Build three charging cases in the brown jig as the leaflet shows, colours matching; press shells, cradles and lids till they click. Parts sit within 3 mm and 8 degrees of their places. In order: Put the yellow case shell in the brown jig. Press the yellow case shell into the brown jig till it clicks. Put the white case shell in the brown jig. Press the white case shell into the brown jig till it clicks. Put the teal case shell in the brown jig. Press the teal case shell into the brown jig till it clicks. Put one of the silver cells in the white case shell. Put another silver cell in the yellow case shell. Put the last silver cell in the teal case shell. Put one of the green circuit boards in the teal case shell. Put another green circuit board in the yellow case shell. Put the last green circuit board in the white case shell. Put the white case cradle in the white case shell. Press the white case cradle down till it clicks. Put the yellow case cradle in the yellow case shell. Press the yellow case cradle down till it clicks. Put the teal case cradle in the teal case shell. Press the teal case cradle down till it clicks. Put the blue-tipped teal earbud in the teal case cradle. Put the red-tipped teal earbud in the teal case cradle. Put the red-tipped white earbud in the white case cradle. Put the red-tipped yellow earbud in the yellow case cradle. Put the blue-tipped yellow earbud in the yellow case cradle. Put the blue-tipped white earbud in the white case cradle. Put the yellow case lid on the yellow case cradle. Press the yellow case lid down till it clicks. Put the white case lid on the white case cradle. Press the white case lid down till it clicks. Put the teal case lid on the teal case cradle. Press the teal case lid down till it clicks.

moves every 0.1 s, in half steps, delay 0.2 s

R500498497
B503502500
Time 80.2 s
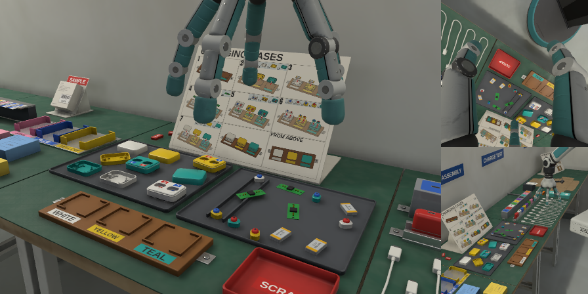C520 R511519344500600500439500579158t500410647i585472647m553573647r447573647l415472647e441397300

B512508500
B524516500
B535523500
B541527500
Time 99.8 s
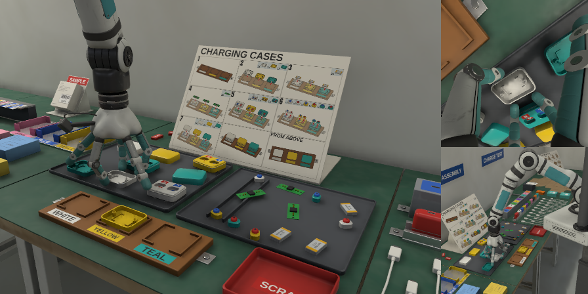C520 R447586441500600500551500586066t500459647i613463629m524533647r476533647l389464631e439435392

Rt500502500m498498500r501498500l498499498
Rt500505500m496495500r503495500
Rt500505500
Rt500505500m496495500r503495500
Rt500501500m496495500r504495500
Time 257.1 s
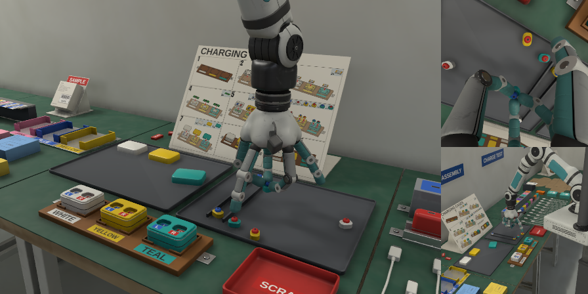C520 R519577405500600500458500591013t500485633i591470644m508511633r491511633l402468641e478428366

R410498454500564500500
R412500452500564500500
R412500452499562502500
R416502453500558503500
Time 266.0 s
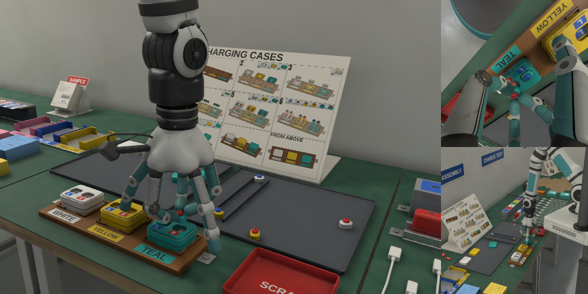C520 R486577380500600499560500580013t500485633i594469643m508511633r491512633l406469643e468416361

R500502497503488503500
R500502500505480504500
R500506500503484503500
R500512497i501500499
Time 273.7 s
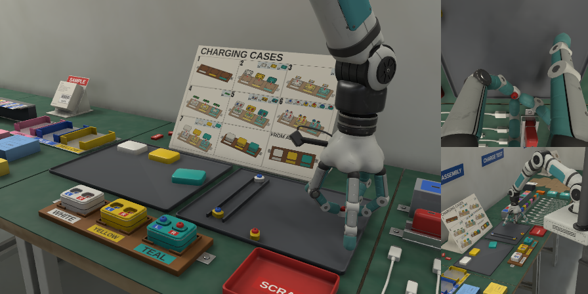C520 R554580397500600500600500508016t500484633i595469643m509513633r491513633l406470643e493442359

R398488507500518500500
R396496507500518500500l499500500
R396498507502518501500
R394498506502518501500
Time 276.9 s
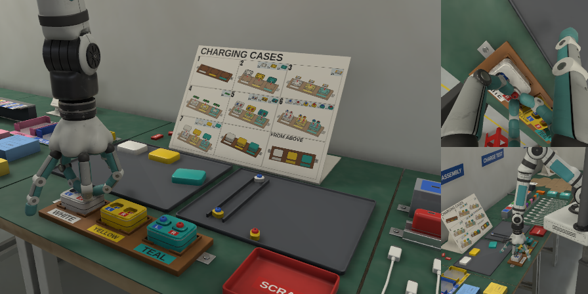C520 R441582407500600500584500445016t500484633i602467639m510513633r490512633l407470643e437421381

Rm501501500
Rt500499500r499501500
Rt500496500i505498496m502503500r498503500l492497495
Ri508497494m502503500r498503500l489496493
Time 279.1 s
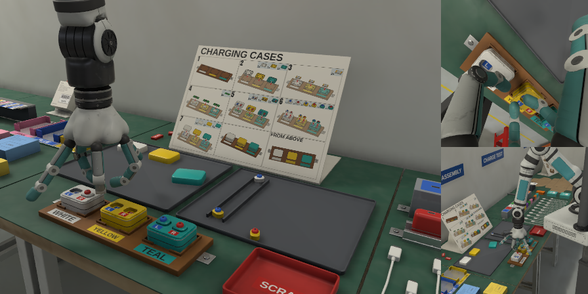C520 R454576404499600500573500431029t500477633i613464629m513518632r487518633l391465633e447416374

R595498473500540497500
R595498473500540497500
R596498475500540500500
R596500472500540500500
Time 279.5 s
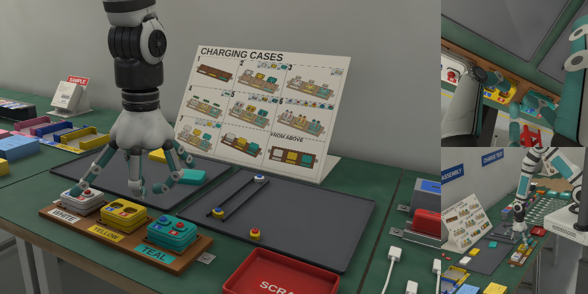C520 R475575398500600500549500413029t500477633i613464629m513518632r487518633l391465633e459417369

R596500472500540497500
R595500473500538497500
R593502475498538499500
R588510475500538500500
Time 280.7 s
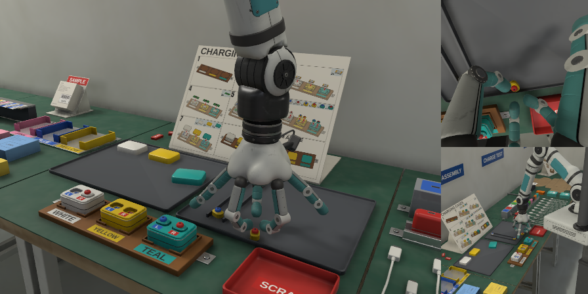C520 R517584387500600500490500400029t500477633i613464629m513518632r487518633l391465633e483429361

R498500499
R498506499
R500514497
R500520497
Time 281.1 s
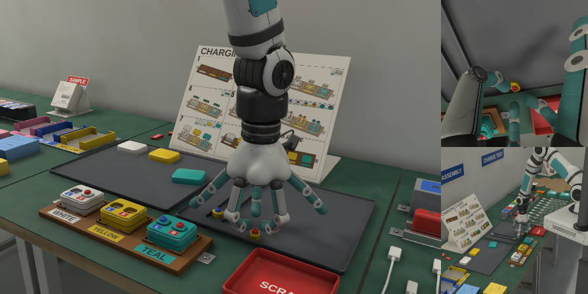C520 R517584387500600500490500401029t500477633i613464629m513518632r487518633l391465633e483429361

R500520497
R500514497
R501508498
hold
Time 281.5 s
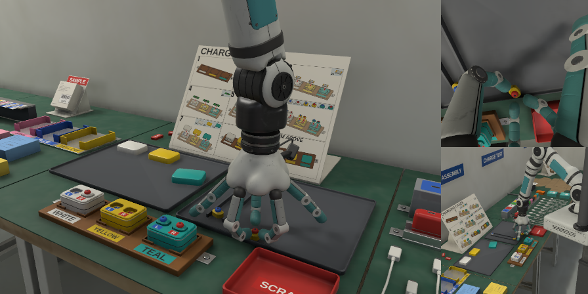C520 R517588387500600500490500401029t500477633i613464629m513518632r487518633l391465633e485432362

R498500499
Rt500502500m499499500r501499500
Rt500505500m497496500r503496500
R500498497t500505500
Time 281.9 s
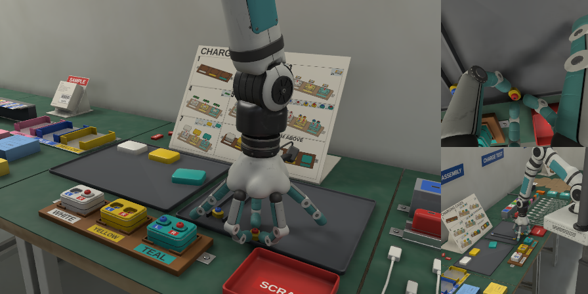C520 R517589387500600500490500401029t500477633i613464629m513518632r487518633l391465633e485433363

Rt500505500m497496500r503496500
Rt500505500m497496500r503496500
Rt500505500m497496500r503496500
Rt500501499m500500499r501499499
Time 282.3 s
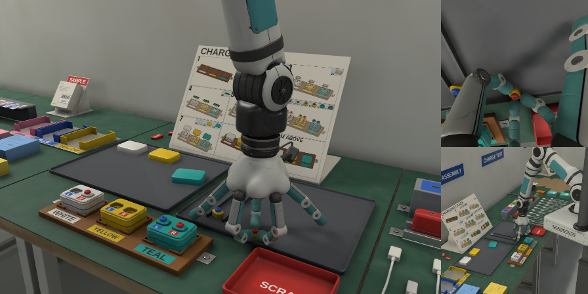C520 R517589387500600500490500401017t500484633i613464629m510514633r490514633l391465633e485433362

Rt500502497i498500502m499498497r502498497l497499497
Rt500503497i495501504m498497497r502497497l499500499
Ri494502505l501500501
Rt500504497i494502505m497496497l503501502
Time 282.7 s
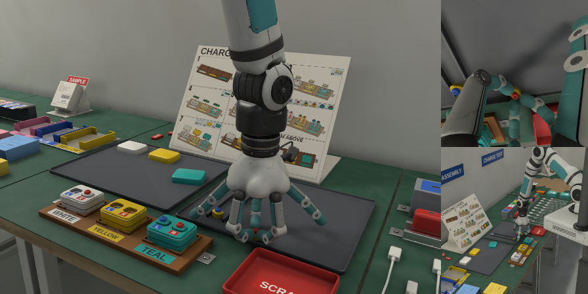C520 R517589387500600500490500401017t500484632i611464631m510514632r491513633l392465634e485433362

Rt500505497i494502505m496496497r503497497l503501502
Ri494502505m496495497r504496497l504501503
R500498497i494502504l506502505
R500490497i494502504m497496497r503497497
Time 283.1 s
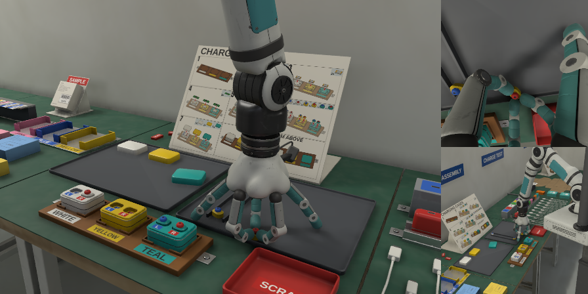C520 R517589387500600500490500401016t500484633i603466637m510514633r490513633l395466636e485433362

R497476497i494502504l506502504
R487456499500494500500t500504497i493502504l503501502
R475440502500486500500r503498498
R452442503500474500500m497497497l502501501
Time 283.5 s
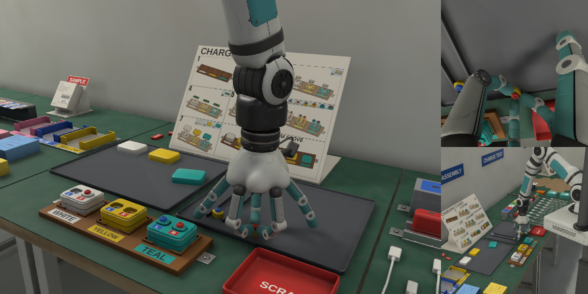C520 R516584387500600500492500400016t500484633i596469642m510513633r490513633l401468640e483429361

R429456505500460500500i497501502
R415474506500452500500i498501501r502497498
R410488509500448500500l503501501
R407496509499446502500
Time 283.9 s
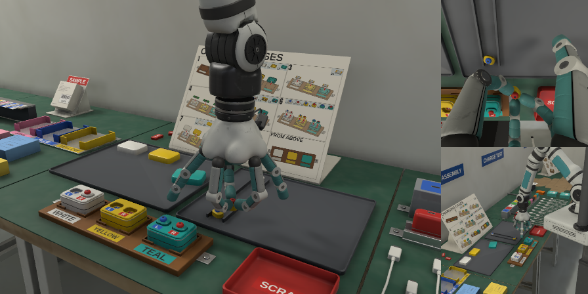C520 R502575389501600500519500402016t500484633i592470644m510513633r491513633l403468641e472419361

R406498508500446500500i501500499l503501501
R407500507502448501500l502501501
R408500508502448501500
R413504506500450503500
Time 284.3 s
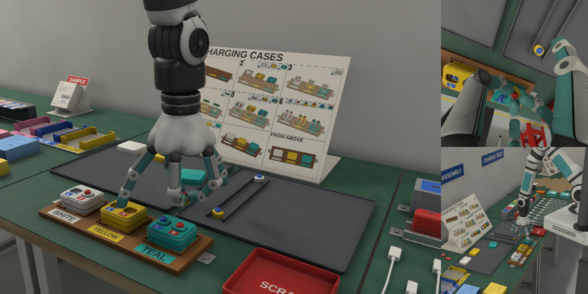C520 R482574391501600500556499417016t500484633i592470644m510514633r491513633l406470643e462415365

R422506504500456503500
R445508502500468500500
R465508501500480500500
R483506501
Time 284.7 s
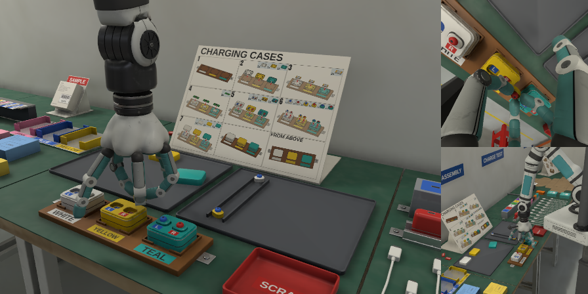C520 R466576393501600500580499439016t500484633i592470643m510514633r491513633l407470643e454415370

hold
R500498497502500501500
hold
hold
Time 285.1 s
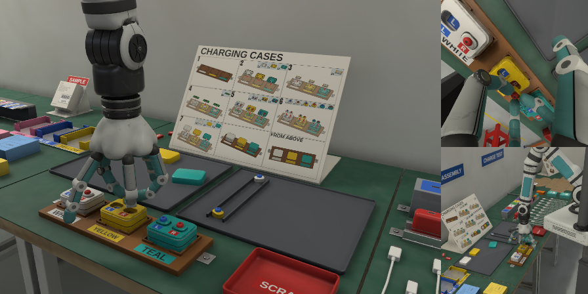C520 R464577393500600500582500442016t500484633i592470643m510514633r491513633l407470643e453415371

R501508498500496500500
R501516498500492500500
R501520498500494500500
R500518497
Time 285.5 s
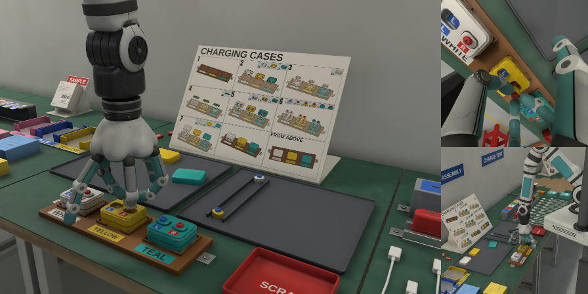C520 R464579393500600500584500445016t500484633i592470643m510514633r491513633l407470643e453417372

R498514496
R500508497t500503498i501500500m499497498r501498498
Rt500501499m500499499r500499499
Rt500499500i499500500m500501500r500501500
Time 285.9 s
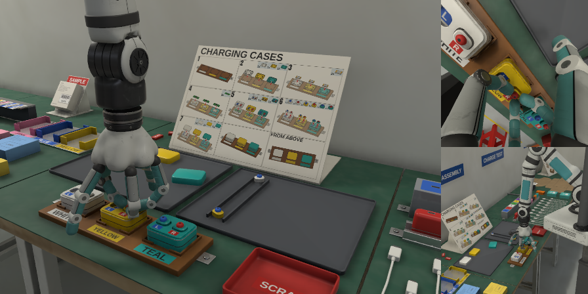C520 R464582393500600500584500446016t500484633i592470643m510514633r491513633l407470643e455420375

Ri499500500m500501500r500501500
Rt500498500m501501500r499501500
Rm501501500r499501500
Rt500496500i502500499m502503500r497503500l499500499
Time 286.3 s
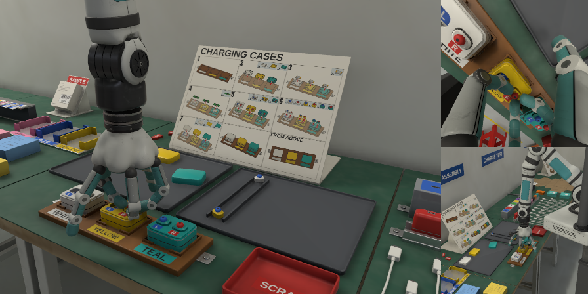C520 R464582393500600500584500446019t500483633i592470643m510514632r490514633l407470643e455420375

Rt500497500i509497495r498503500l490497494
Ri514495491m501501500l485495491
Ri512496492l486495491
Ri510497493l490497492
Ri507498495l495498495
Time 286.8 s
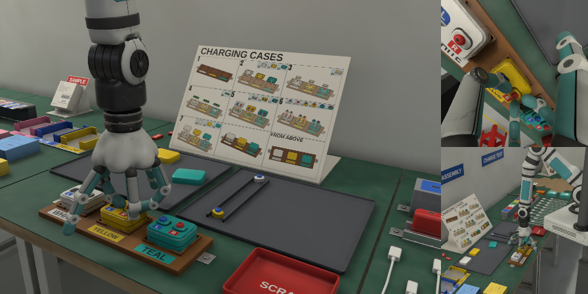C520 R464582393500600500584500446025t500480633i602467637m512517633r488517633l395466636e455420375

Ri506498495l496499496
hold
Rl496499496
R500496497l496498496
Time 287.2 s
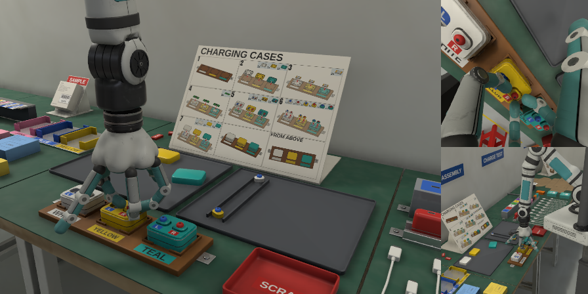C520 R464582393500600500584500446025t500480633i611464631m512516632r488517633l391465633e455420375

R500484497
R501472498500498500500m500501500
R507474498500492500500
R517480502500484500500l497499497
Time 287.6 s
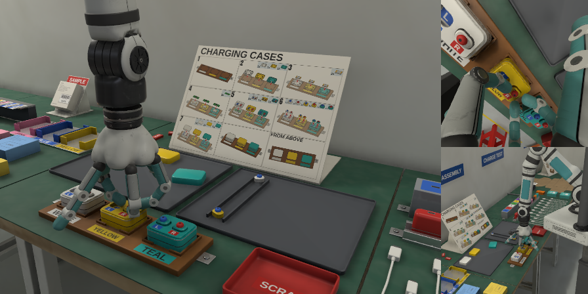C520 R464579393500600500584500446025t500480633i612464629m512516632r488517633l389464631e454417373

R535484509500468500500
R549488514500454500500
R561492516500444500500
R565496517500438500500
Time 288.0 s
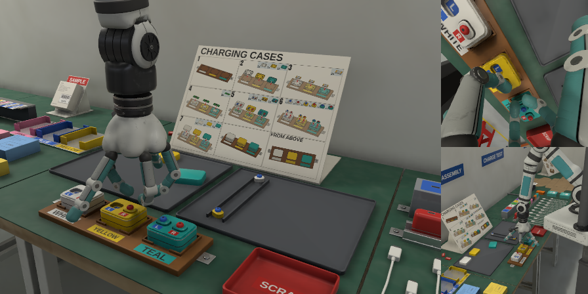C520 R471576395500600500594500467025t500480633i612464629m512517633r488517633l388463630e456416370

R565498517500438500500
R565498517500438500500
R565500517501436498500
R564502518501436498500
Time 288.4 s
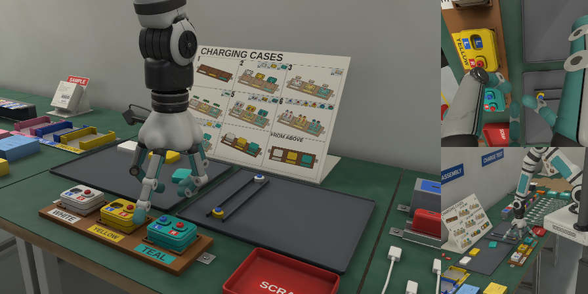C520 R485576399500600500599500512025t500480633i612464629m512517633r488517633l388463630e463419368

R561510516500442500500
R556520514500448500500
R539532510500462500500
R523536504501476498500
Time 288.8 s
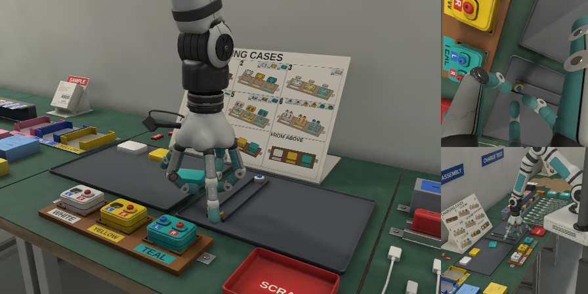C520 R498578403500600500585501553025t500480633i612464629m512517633r488517633l388463630e470424369

R510524501501488498500
hold
hold
hold
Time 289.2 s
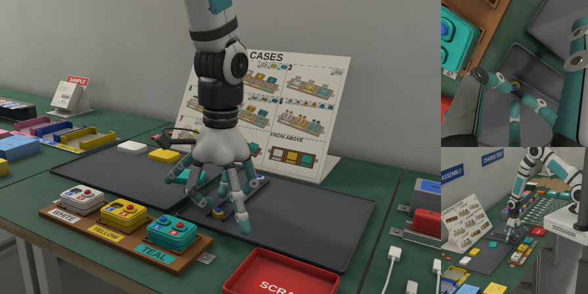C520 R502584405500600500578500563025t500480633i612464629m512517633r488517633l388463630e473429371

hold
R500506497
R500514497
R498520499
R498520499
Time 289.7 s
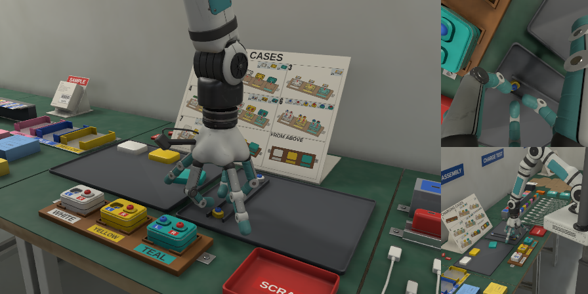C520 R502585404500600500578500563025t500480633i612464629m512517633r488517633l388463630e474430372

R500514497
R500508497
hold
hold
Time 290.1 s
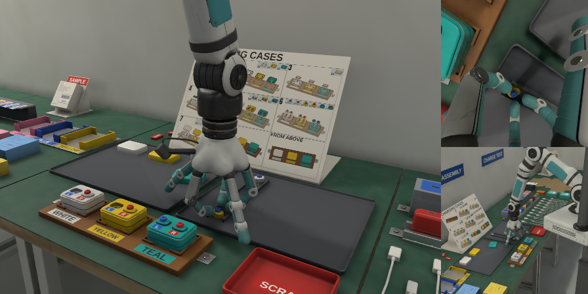C520 R502588404500600500578500563025t500480633i612464629m512517633r488517633l388463630e475433373

Rt500502500m499498500r501498500l499500499
Rt500505500m497496500r503496500
Rr503496500
Rt500505500m497496500r503496500
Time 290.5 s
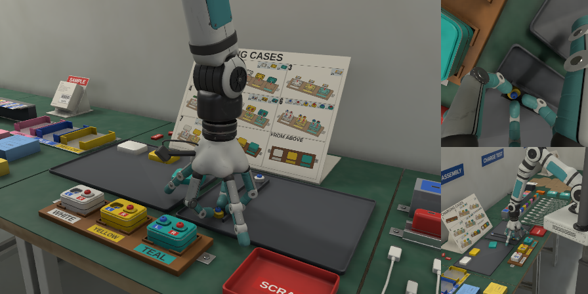C520 R502589404500600500578500563022t500482633i612464629m511516633r489515633l389464631e475433373

Rt500505500m497496500r503496500
Rt500505500m497496500r503496500
Rt500501499m500499499r500499499
Rt500502497i499500501m499498497r502497497l499500499
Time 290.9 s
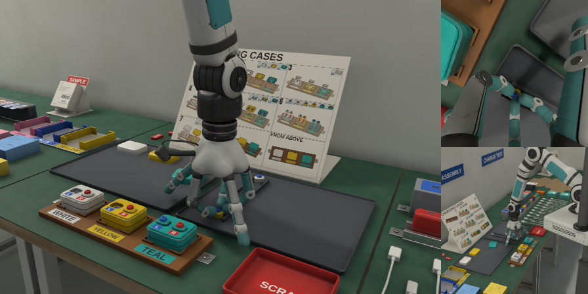C520 R502589404500600500578500563013t500486634i612464629m508512634r492512634l389464631e475433373

Rt500504495i495502504m497496495r503496495l501500501
Rt500506496i494502505m497495496r503495496l505501504
Rt500504497i494502505m498497498r502496497l506502505
Ri494502505l506502505
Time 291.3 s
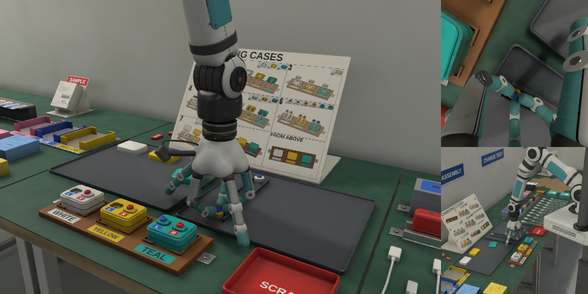C520 R502589404500600500578500563013t500486633i608465633m509512633r492512633l392465633e475433373

Ri494502505l506502504
Ri494502504
Ri494502504l503501502
Ri493502504l505502503
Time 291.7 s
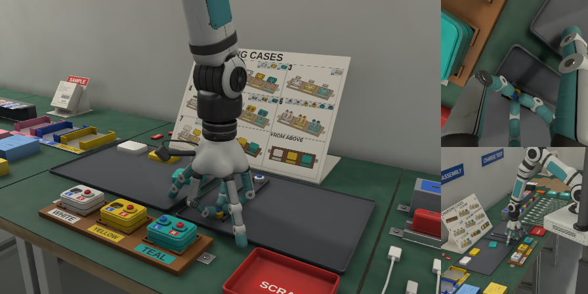C520 R502589404500600500578500563013t500486633i602467638m509512633r492512633l400467639e475433373

R500488497t500504498i493502504m498498498r502497498
R498476499i495501502l503501502
R490456496500498500500t500503498i499500501l502501501
R474440493500494500500i502499499l501500500
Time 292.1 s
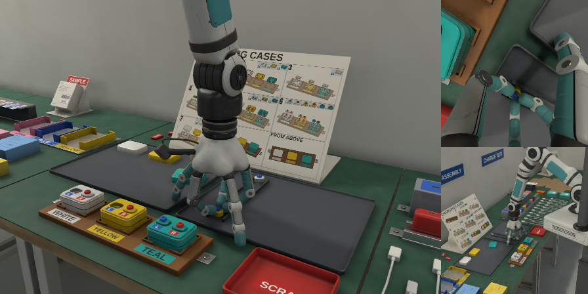C520 R501587404500600500578500563013t500486633i594469643m509512633r492512633l404469642e474431372

R448442489500488500500i503499499l499500499
R427456487500482500500i502499498
R415474485500480500500i502499499r501497498l497499498
R408488484499478502500
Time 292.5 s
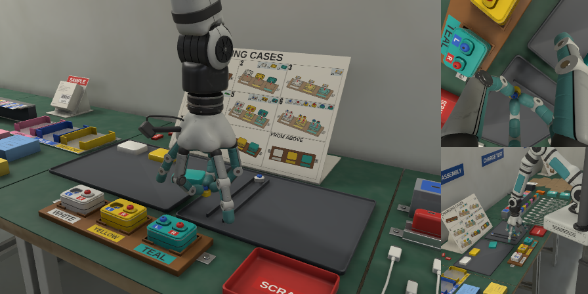C520 R491576403500600500572500569013t500486633i596469642m509512633r492512633l404469642e465420369

R404496483499478502500i502500499
R405500484500478500500m499498499
R411504484502480501500i501500499l499500500
R421506484502482501500
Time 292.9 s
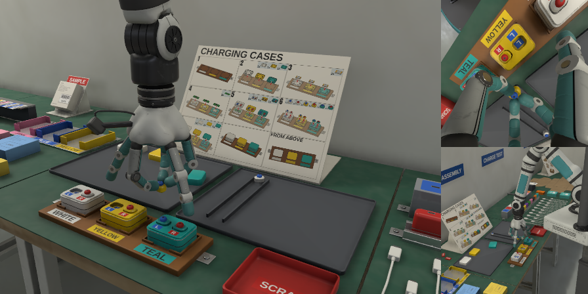C520 R471574400501600500560500580013t500486633i598468641m509512633r492512633l402468640e455416370

R442508487499486502500m498498498r502497497
R464510493499492502500
R483506496502496501500
hold
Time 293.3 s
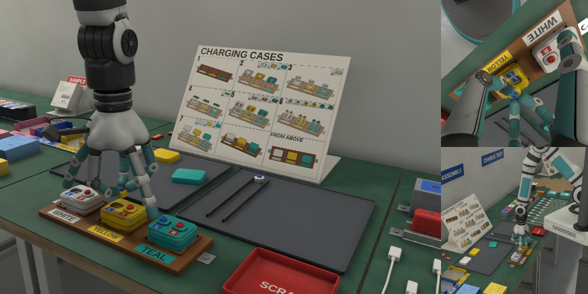C520 R458576398500600499551500586013t500486633i599468640m509512633r491512633l401468640e448416373

Rl500500499
hold
R501500498
R501508498
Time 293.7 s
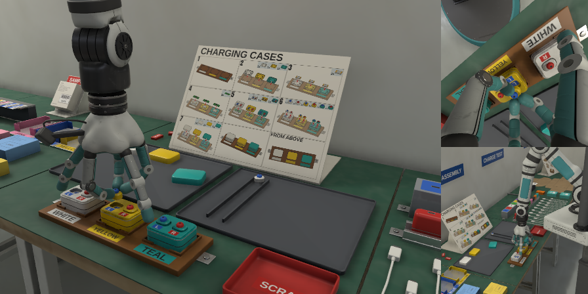C520 R457577398500600500551500586013t500486633i599468640m509512633r491512633l402468640e448416373

R500514497
R500518497
R500520497
R500514497
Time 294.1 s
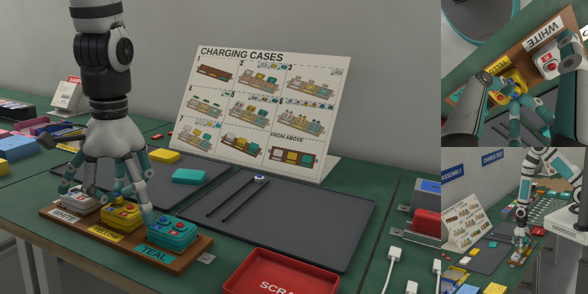C520 R457580398500600500551500586013t500486633i599468640m509512633r491512633l401468639e449418375

R500508497m499499499r501498499
R500502497500498500500t500501500r500499500
Rt500499500m500501500r500501500
R500498500500500500500m501501500
